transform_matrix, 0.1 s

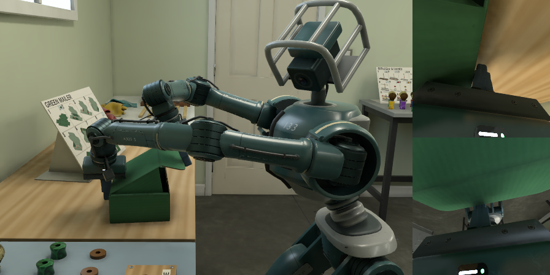R 385 -28 136, -40 -1 -92, 3 -100 0, 0. L 609 -38 38, 0 -33 -94, 100 2 -1, 0. Base. Camera 462 1113 481, -11 -97 -23, -99 11 2
right matrix: 0.918 0.033 -0.396 0.385 0.031 -0.999 -0.009 -0.028 -0.396 -0.004 -0.918 0.136; gripper: 0.000
left matrix: -0.019 1.000 0.001 0.609 0.942 0.019 -0.334 -0.038 -0.334 -0.005 -0.943 0.038; gripper: 0.000
base: 0.000 0.000 0.000

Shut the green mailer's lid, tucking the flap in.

right matrix: 0.925 0.026 -0.380 0.402 0.026 -1.000 -0.007 -0.027 -0.380 -0.004 -0.925 0.122
left matrix: -0.009 1.000 0.006 0.604 0.940 0.010 -0.342 -0.042 -0.342 0.003 -0.940 0.039
